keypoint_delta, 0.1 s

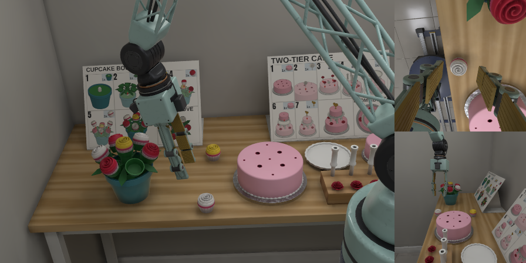R -90 770 1068, 23 97 -6, 24 0 97, 66. Base. Camera 930, -4 53 85, 100 7 0

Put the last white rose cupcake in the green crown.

R525539493500500499504500498 B500500500
